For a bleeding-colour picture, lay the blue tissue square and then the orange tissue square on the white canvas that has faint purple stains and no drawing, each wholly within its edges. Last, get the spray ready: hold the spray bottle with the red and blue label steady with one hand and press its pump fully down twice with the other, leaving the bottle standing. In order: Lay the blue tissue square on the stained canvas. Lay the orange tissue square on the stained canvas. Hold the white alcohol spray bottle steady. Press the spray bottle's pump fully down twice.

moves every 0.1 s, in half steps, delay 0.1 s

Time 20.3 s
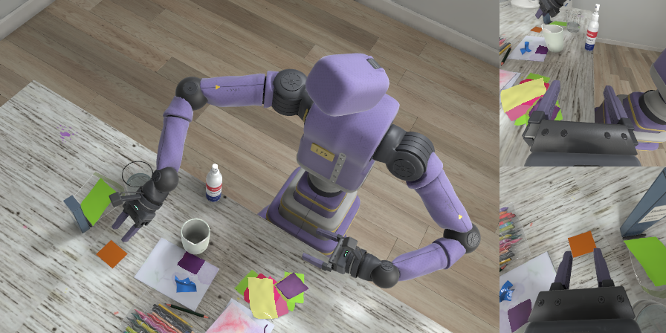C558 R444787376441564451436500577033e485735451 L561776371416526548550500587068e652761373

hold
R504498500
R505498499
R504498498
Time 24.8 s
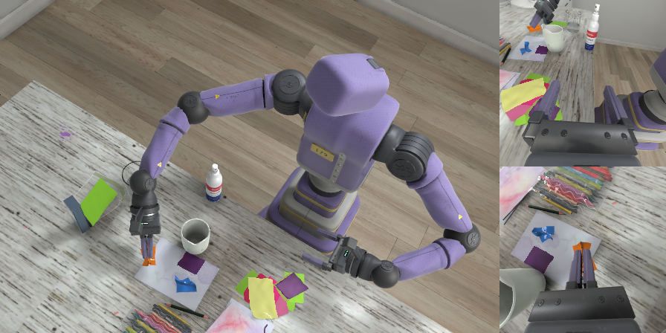C558 R464791363514567427402501482002e487743443 L561776371416526548550500587068e652761373

R538510495496464500500
R534510497496466500500
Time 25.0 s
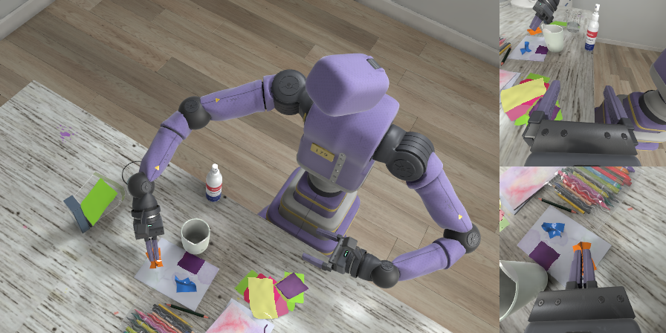C558 R468792362522566428404501472002e488744442 L561776371416526548550500587068e652761373

R523504500496478500500
hold
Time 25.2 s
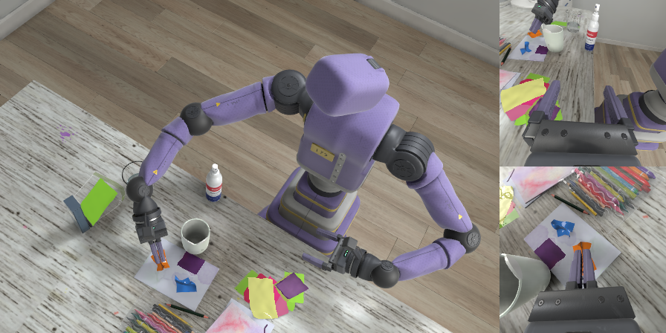C558 R471793361531564430409500459002e489746438 L561776371416526548550500587068e652761373

hold
hold
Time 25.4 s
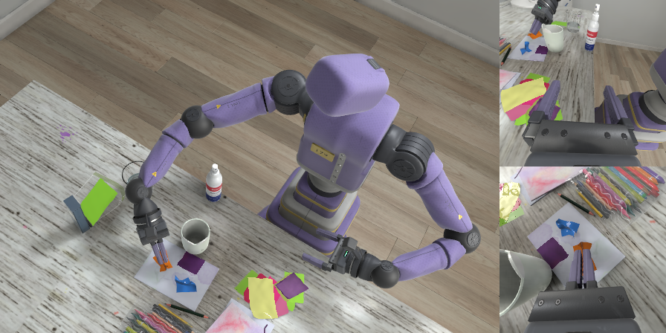C558 R472794361534564431410500456002e489747437 L561776371416526548550500587068e652761373

hold
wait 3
R503512502
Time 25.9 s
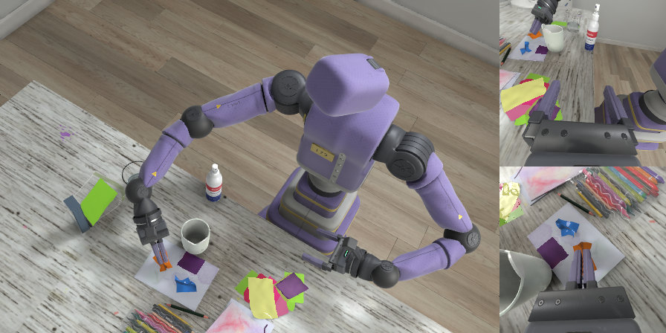C558 R472794361534564431410500456002e489747437 L561776371416526548550500587068e652761373

R504526500
R507530497
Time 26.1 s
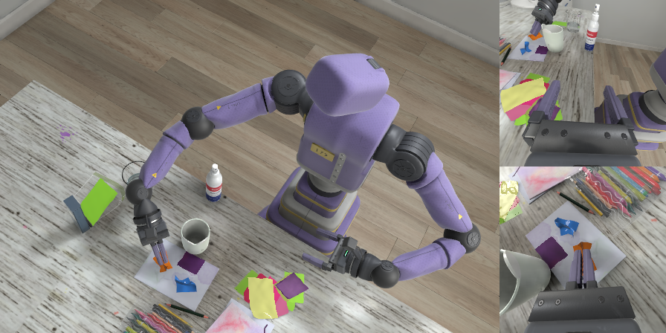C558 R472796361534564431410500456002e490747437 L561776371416526548550500587068e652761373

R507526497500500500531
R504514500
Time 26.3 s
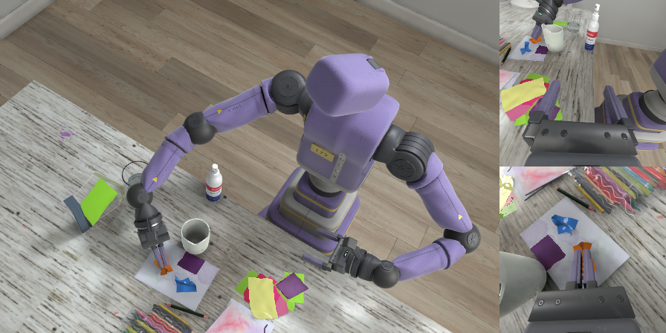C558 R472799361534564431410500456002e491749435 L561776371416526548550500587068e652761373

hold
R503498502
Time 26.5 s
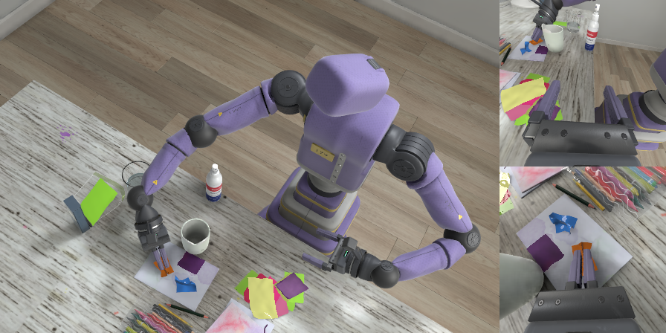C558 R472801360534564431410500456017e492751433 L561776371416526548550500587068e652761373

hold
hold
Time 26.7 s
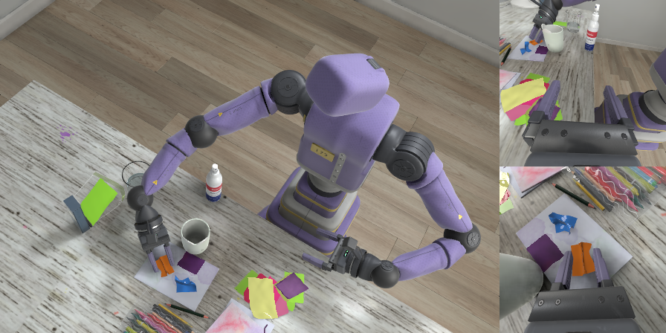C558 R472801360534564431410500456033e492751433 L561776371416526548550500587068e652761373

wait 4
R504496505
hold
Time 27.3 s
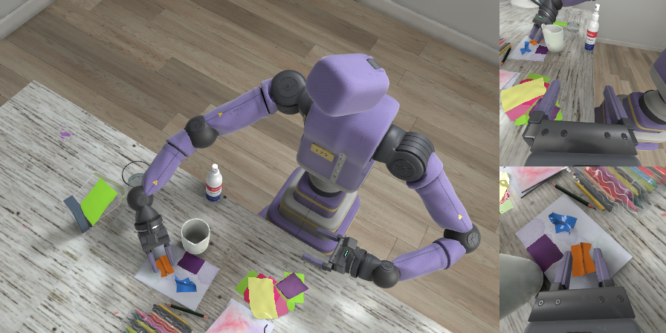C558 R472801360534564431410500456033e492750433 L561776371416526548550500587068e652761373

hold
hold
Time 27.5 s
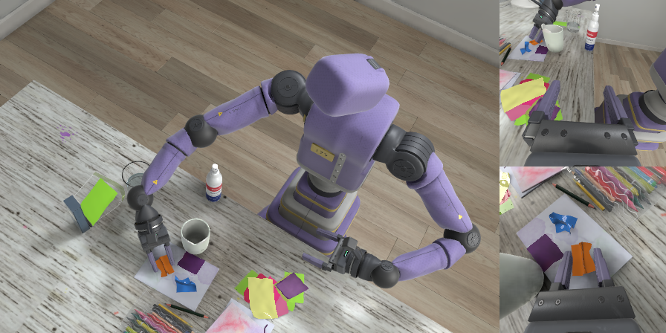C558 R472800361534564431410500456033e492750433 L561776371416526548550500587068e652761373

R502470508
R500442516500498500496
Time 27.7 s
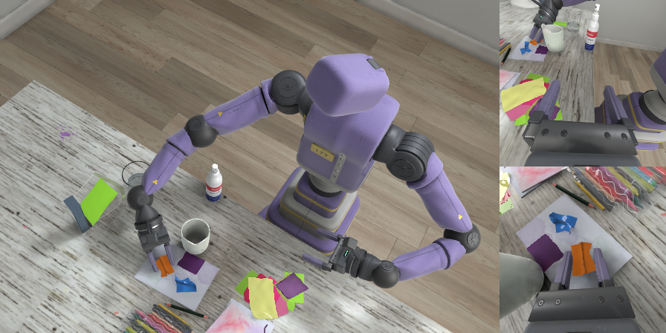C558 R472800361534564431410500456033e492750433 L561776371416526548550500587068e652761373

R500432531500496500500
R503430546500494500486 L496498507
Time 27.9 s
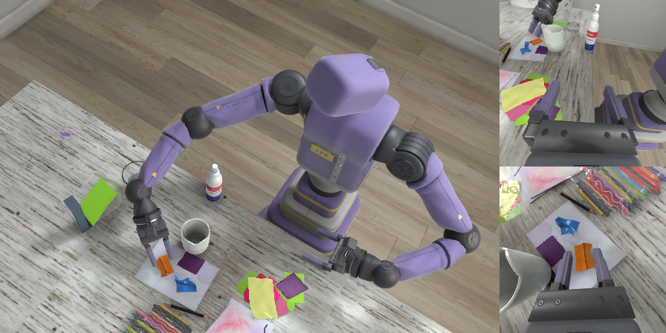C558 R472791364535564431411500455029e488745440 L561776371416526548550500587068e652761373

R506430564498490499500 L468502525500504500500
R508434580497486498491 L439506547500506500500
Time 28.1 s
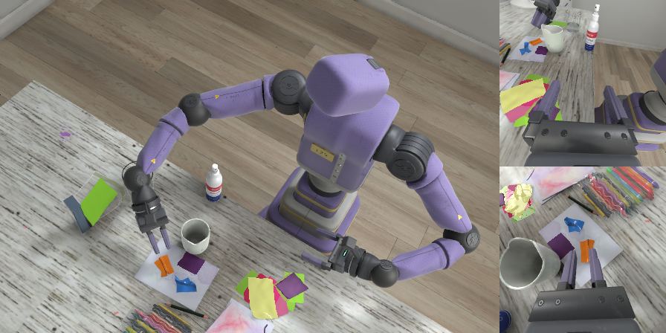C558 R472785368536564432412500453019e487743444 L560776372417526549550500586068e651761373

R509436585497486498500 L425506558500508500500
R512434584497486498497 L423506561502508501500
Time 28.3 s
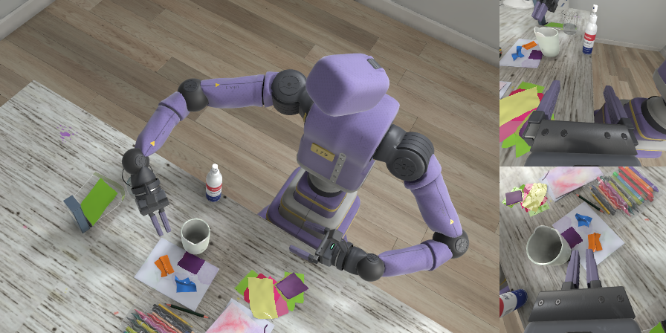C558 R473776380540563433415500448010e486738457 L550777379419526552554500584068e642767371

R519436584498484496500 L423506558502508501500
R526440584498482496495 L423506558500508500500
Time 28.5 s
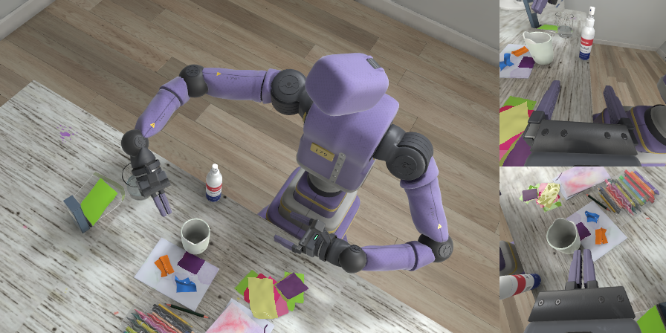C558 R474771387543562434417500445003e486736461 L543778384420525554556499583068e638769370

R539444582498482496500 L425506558499508502500
R552448580496482495500 L425506558499508502500
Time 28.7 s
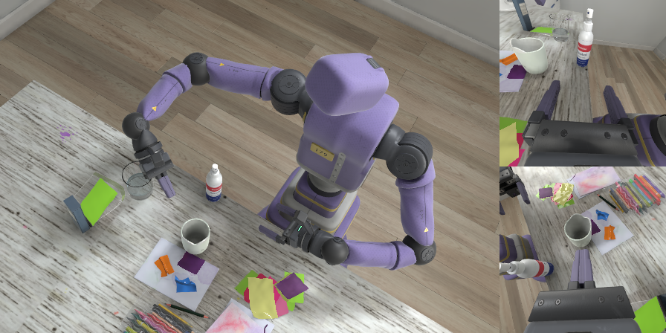C558 R478763398549561437421500439000e489732473 L532779392422525557559500581068e625775370

R564454576495482497500 L425506558500508500500
R569458572497482498500 L425506558500506500500
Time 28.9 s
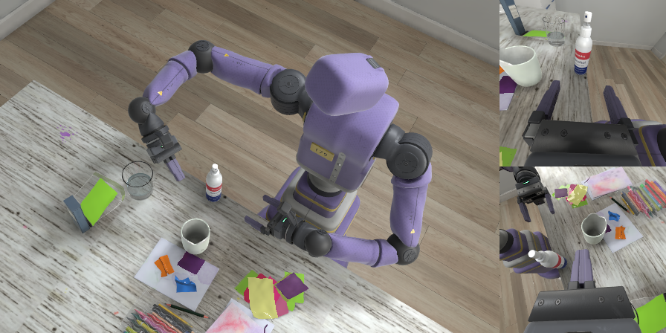C558 R482760404552559439424500435000e491730477 L525780397423525559561500579068e620776370

R571460571498482496500 L425506558502506501500
R567464566498482496500e537490548 L430506554502508501500
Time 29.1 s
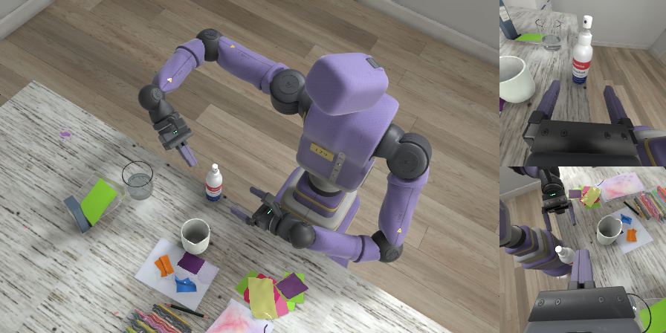C558 R490755412556559442428500430000e495727484 L517781403425524561563500577068e610777372

R542478542 L458502535
R517490515499494497500 L488500512
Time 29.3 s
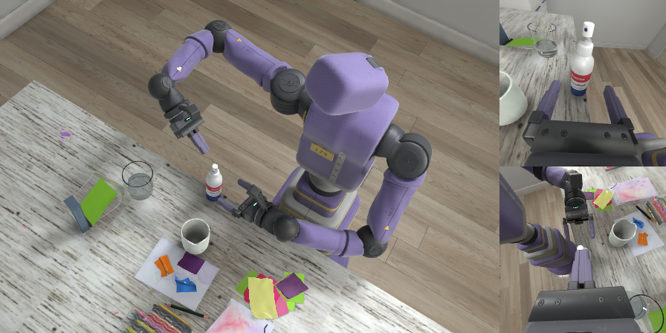C558 R496752419560558444432499427000e500725491 L509781409427524564566499575068e601778375

hold
hold
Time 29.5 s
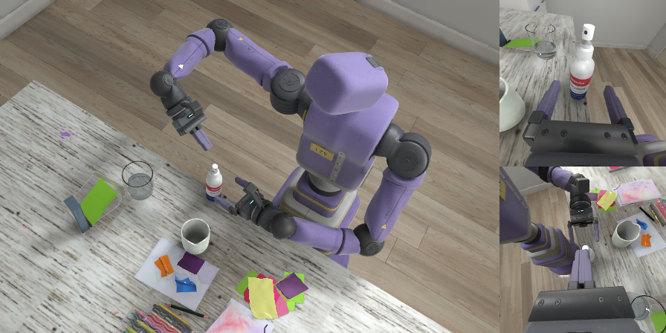C558 R497751420561557445433500426000e501726492 L509782409427524564566499575068e599778375

hold
hold
R502500501
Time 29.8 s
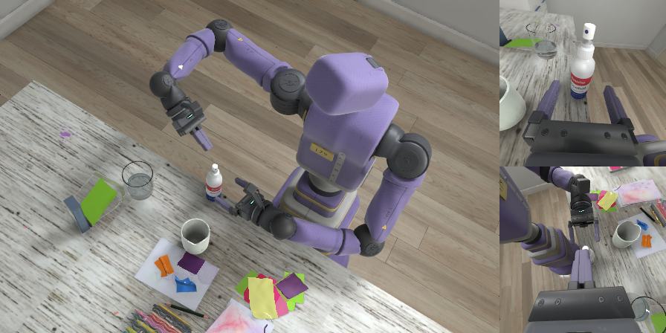C558 R497751420561557445433500425000e501726492 L509782409427524564566499576068e600778375

hold
hold
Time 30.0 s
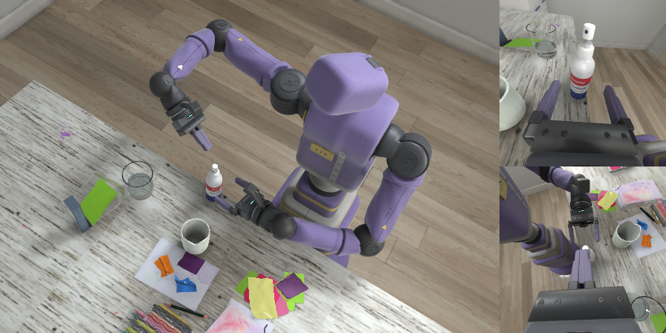C558 R497752420561557445433500425000e501726491 L509782409427524564566499576068e599778375

hold
L486514515
L469528528500500500495
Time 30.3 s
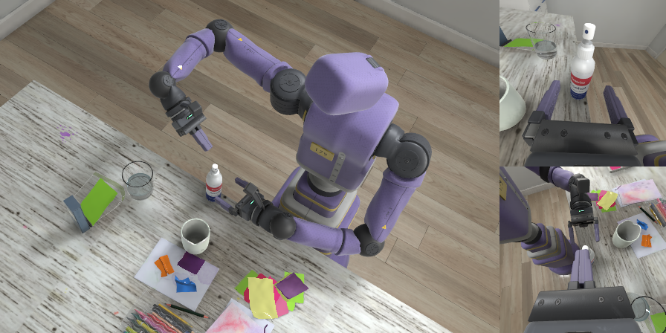C558 R497752420561557445433500425000e501726491 L509782409427524564566499576068e599778375

L465528535
L469524532498500499492
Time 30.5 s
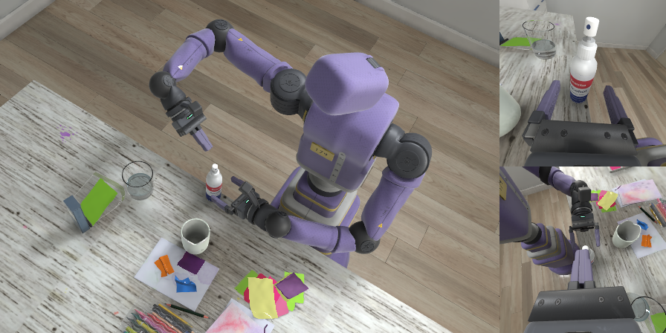C558 R497752420561557445433500425000e501726491 L504786413427524564566499575063e594779380

L472516527
L477508523499500502493
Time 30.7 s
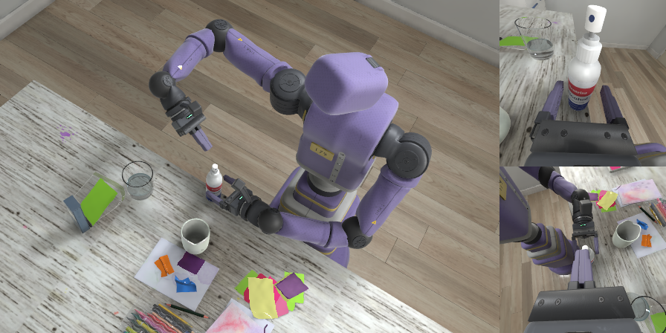C558 R497752420561557445433500425000e501726491 L500788416427524564566499575057e591779383

L487502513
hold
